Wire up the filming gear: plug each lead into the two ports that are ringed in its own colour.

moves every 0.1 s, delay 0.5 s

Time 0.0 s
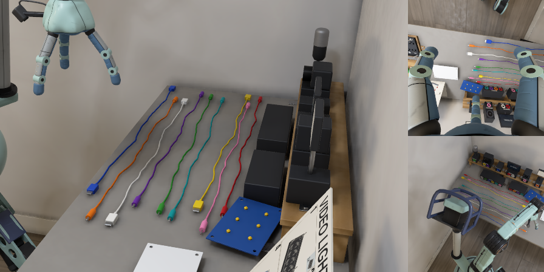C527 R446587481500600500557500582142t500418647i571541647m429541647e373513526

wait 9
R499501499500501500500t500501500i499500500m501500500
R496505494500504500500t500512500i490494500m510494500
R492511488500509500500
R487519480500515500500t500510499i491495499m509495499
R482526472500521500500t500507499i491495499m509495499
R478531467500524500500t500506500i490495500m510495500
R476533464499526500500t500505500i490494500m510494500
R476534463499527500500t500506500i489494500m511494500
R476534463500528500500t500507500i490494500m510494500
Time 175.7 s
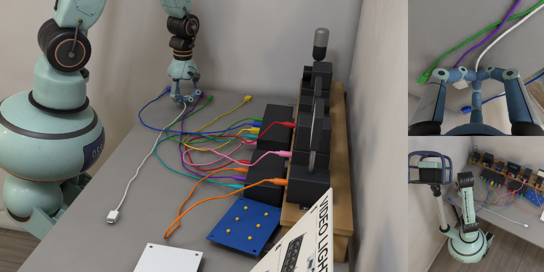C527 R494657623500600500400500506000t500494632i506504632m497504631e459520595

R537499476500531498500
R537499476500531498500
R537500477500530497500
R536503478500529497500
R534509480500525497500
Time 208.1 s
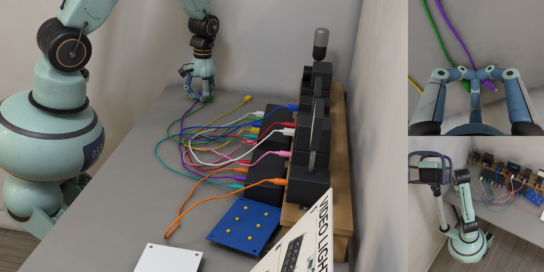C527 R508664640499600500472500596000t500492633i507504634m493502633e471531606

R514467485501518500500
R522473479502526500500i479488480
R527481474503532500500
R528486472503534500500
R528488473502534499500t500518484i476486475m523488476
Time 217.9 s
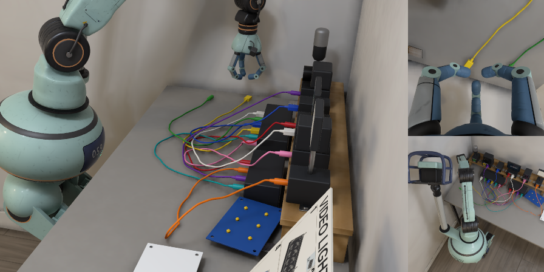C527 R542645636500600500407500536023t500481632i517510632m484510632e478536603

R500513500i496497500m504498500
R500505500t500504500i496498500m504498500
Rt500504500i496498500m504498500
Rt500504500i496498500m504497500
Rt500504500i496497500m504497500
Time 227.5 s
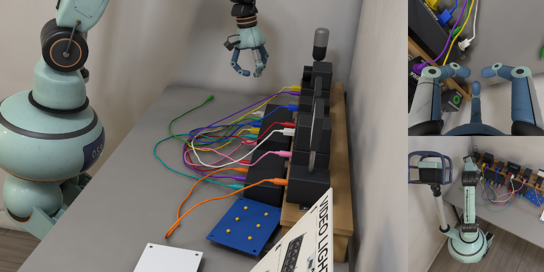C527 R543633615518598494464512593023t500481633i516510632m483510632e465523591

R465509523498474507500
R474507517499481505500
R483505511499488503500
R492503505499494502500
R498501502500498501500
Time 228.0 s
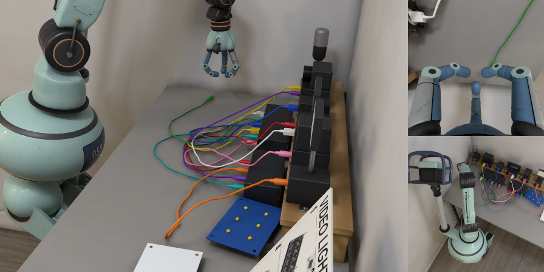C527 R520639630505600501418504558023t500481633i516510632m483510632e460521594

hold
hold
R500509499
R500519499
R500531498
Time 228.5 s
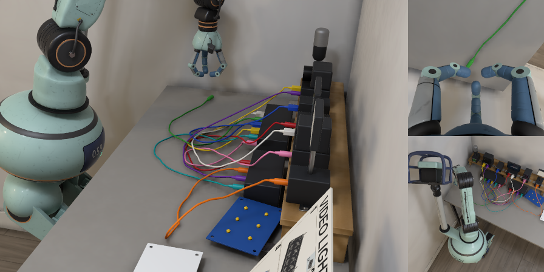C527 R512641636500600500408500539023t500481633i516510632m483510632e460521597

R499539498
R499539499
R500532499t500505500i496498500m504498500
R500522499
R500513500i496498500
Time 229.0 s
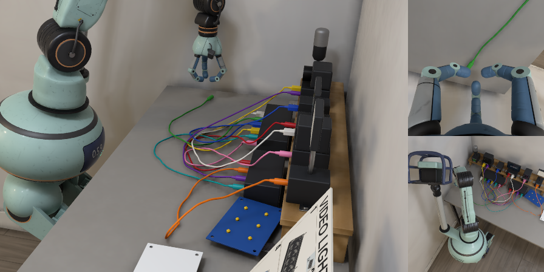C527 R512649635500600500408500539023t500481633i516510632m483510632e464524599

R500506500t500504500i496498500m504498500
Rt500504500i496498500m504498500
Rt500504500i496497500m504498500
Rt500504500i496497500m504497500
Rt500505500i496497500m504497500
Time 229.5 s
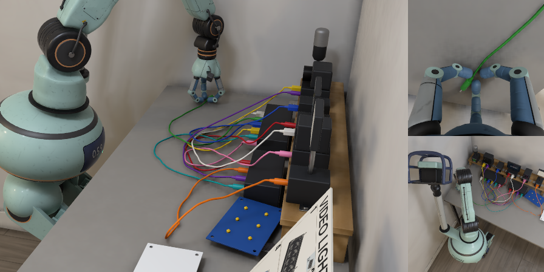C527 R511664635500600500408500540014t500486633i513508632m486508632e472531604

Rt500505500i495497500m504497500
Rt500501499i498499499m501499499
Rt500513490i483490485m516490486
Rt500523479i472484468m527484469
Rt500528471i467481454m530481458
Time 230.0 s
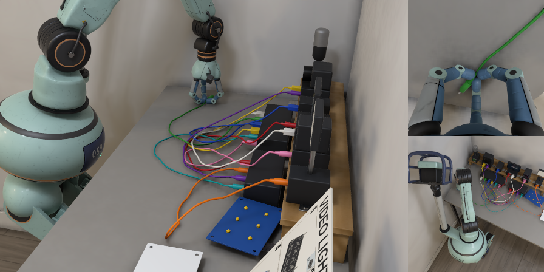C527 R511664634500600500408500540006t500490633i509505633m491506633e472531604

Rt500524476i470483461m527482466
Rt500520482i473486469m523484473
Rt500517486i476488476m518485478
Rt500514489i479490481m515487483
Rt500513491i481491484m513488486
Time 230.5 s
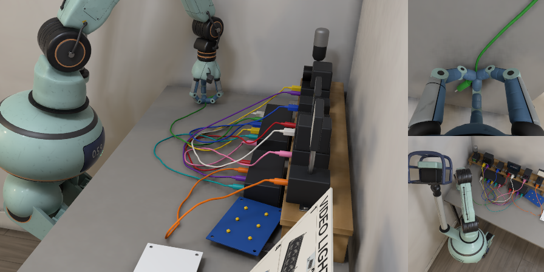C527 R511664634500600500408500540000t500494631i507502632m496505630e472531604

hold
R500499500m513488485
R500492500i480491483
R501482500501501500500
R509471499501506499500
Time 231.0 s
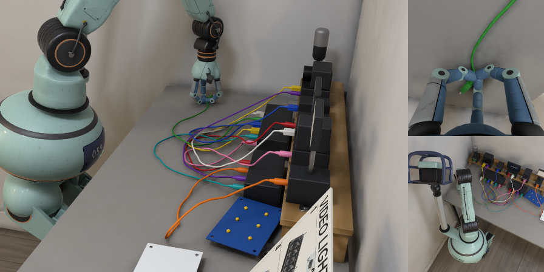C527 R511664634500600500408500540000t500494631i508502632m498505631e472531604

R519466498501513499500
R531469498502521499500
R539475497502527498500
R543481496502530497500
R544484497502531497500t500516487i477489478m516486480
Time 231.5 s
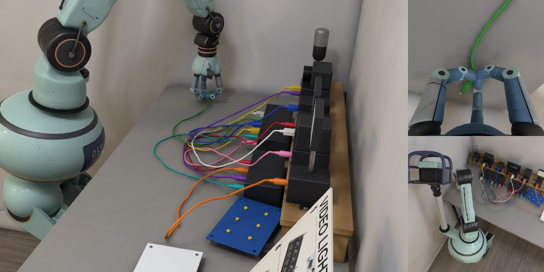C527 R513657634501600501410500543000t500494632i508502632m498505631e469528601

R544485497502532497500
R544485497501532496500t500514490i480491483m513488485
R545485496501531496500
R545486497500530496500t500515489i478490481m515487483
R544491496500525496500t500513490i480491483m513488485
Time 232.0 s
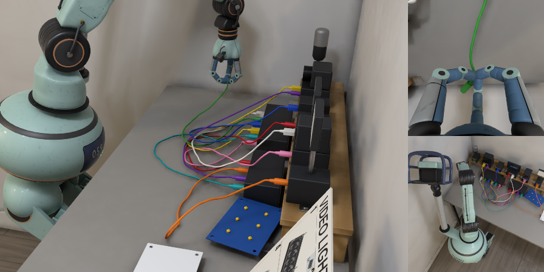C527 R533644633505600503440501580000t500494632i508502632m498505631e471528598

R541497496500520497500t500514489i479490482m514487484
R532502496500512498500
R523505497500506498500t500513490m513488485
R512504498t500514489m514487484
Rm513488485
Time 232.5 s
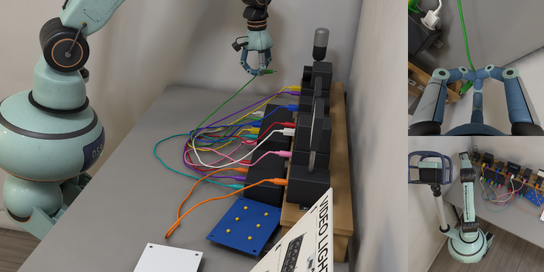C527 R558637630512599499492502600000t500494632i508502632m498506631e479536600

hold
hold
R503502500500502501500
R507503499500505501500
R509503498500505501500
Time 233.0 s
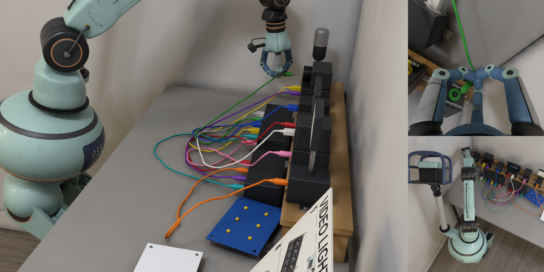C527 R568638629514599498504502600000t500494632i508502632m498506631e486543601

R508502498500504501500
R505501499
hold
hold
hold
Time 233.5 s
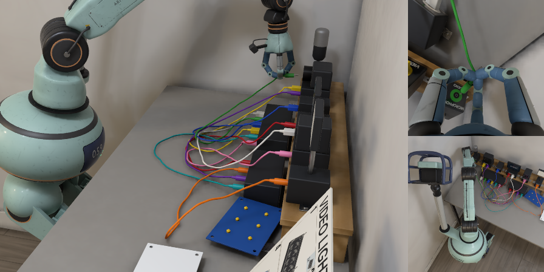C527 R571639628512599497510502600000t500494632i508502632m498506631e488545602

R501501500
R502501500
R503501500
hold
R502500499
R502499499
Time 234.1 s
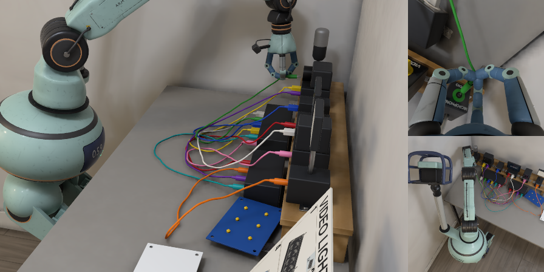C527 R572640628512599497511502599000t500494632i508502632m498506631e489547602

R502500499
R503500500
R504498499
R505496499t500515488i478489480m515487482
R507495498t500518485i474488475m518485478
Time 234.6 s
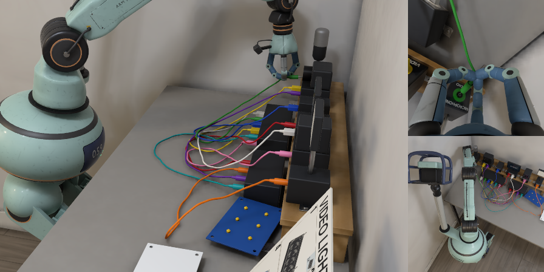C527 R573640628512599497511502599000t500494632i508502632m498506631e489548602

R509495498t500521481i471486469m520484473
R510497498t500523478i469485464m523482468
R512498498500500500500t500525475i467484459m525481463
R514499497t500526472i466483454m526480458
R513500497
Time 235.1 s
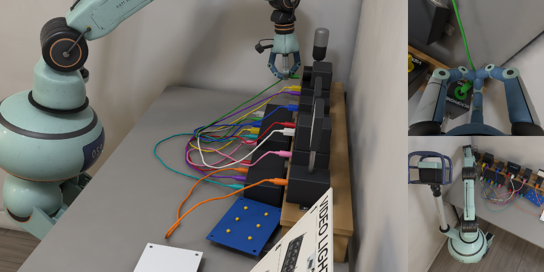C527 R575638627512599497511502599000t500494632i508502633m499505631e490549602

Rt500526472
hold
hold
R506500499
R500500500t500526473i466482455m526481458
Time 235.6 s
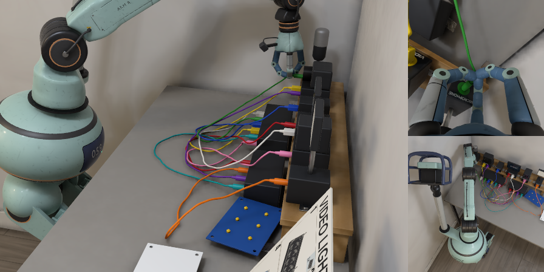C527 R577638627511599497511502599000t500495632i508503633m499506631e492552602

R499500500t500518481i472486469m520484471
R498499500t500501495i490496490m503495492
R496499501t500488500i506506499m488504500
R494499501t500486501i509508500m484506502
R494500501t500487501i508508501m482506503
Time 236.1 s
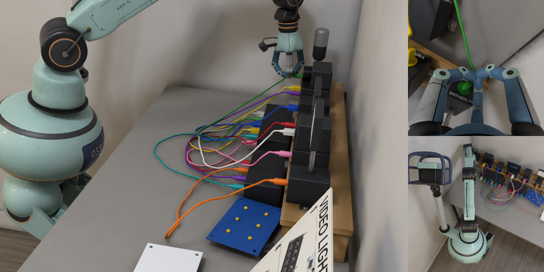C527 R577638627512599497511502599000t500495632i508503633m499506631e491550602

Rt500494501i505504501m491502502
Rt500499500i501501501m498500501
R500500500t500502500
R499498500
R497492501
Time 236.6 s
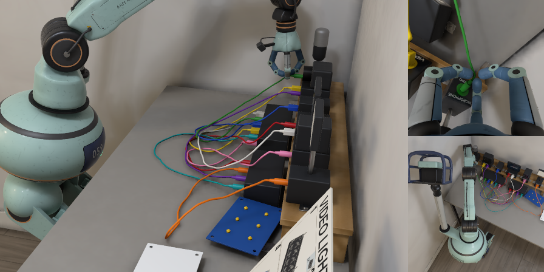C527 R575637627512599497511502599020t500481633i515509632m485510632e490548602

R494485501
R486478503
R476474505
R462476508
R452480510
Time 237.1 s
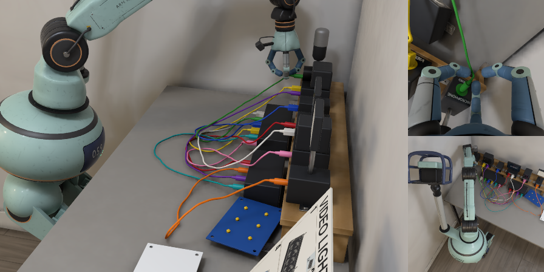C527 R574636628512599497511502599023t500481633i517510633m483510633e489547602

R446483511
R447486511
R451488510
R457490509
R468492507
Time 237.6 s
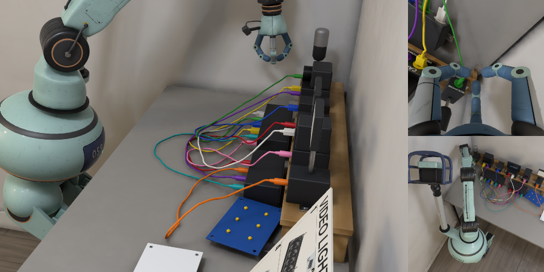C527 R558624631512599497511502599023t500481633i517510633m483510633e476533600

R480495504
R491498502
hold
hold
hold
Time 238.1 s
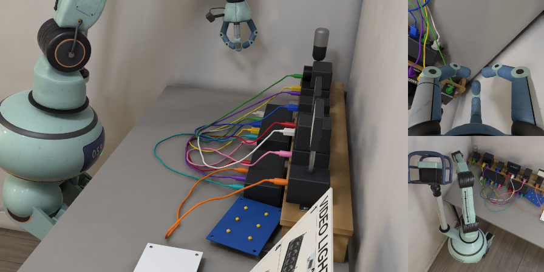C527 R534618636512599497511502599023t500481633i517510633m483510633e460521596

hold
hold
hold
hold
hold
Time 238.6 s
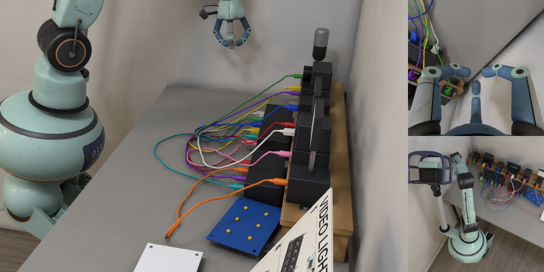C527 R531618637511599497511502599023t500481633i517510633m483510633e458520596

hold
hold
hold
hold
hold
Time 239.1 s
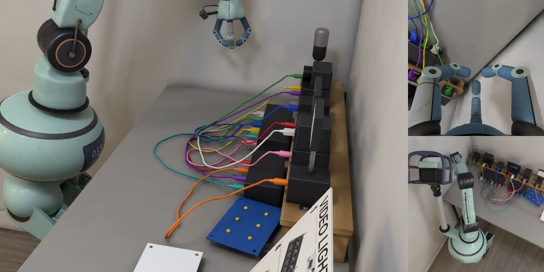C527 R531618637511599497511502599023t500481633i517510633m483510633e458520596

hold
hold
hold
hold
hold
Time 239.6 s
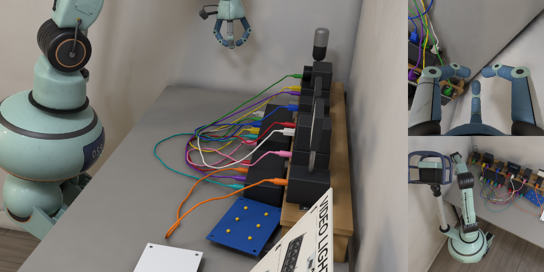C527 R531618637511599497511502599023t500481633i517510633m483510633e458520596

done
